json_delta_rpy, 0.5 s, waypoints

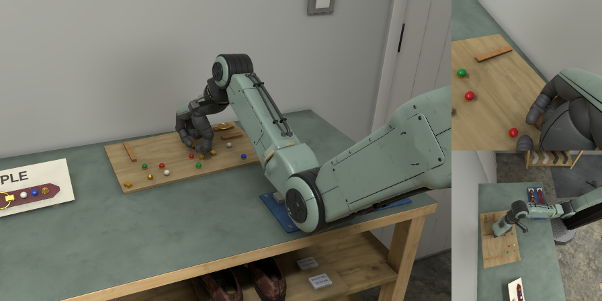R 775 -116 880, 0 0 -100, 100 1 0, 8, tips 22 37 129, 23 76 131, 8 52 89, -13 48 79. Base. Camera -10 431 1393, 68 -56 -48, -64 -77 -1

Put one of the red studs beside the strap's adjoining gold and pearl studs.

{"arm": {"position": {"x": -0.2, "y": 8.2, "z": -13.7}, "rotation": {"roll": 0.0, "pitch": -0.2, "yaw": -0.1}, "index": {"index_x": -0.3, "index_y": -0.3, "index_z": -0.1}, "middle": {"middle_x": 0.0, "middle_y": 0.1, "middle_z": -0.3}, "ring": {"ring_x": 0.0, "ring_y": 0.0, "ring_z": 0.1}}, "base": {"forward": 0.1, "left": 0.0, "turn_left": 0.0}}
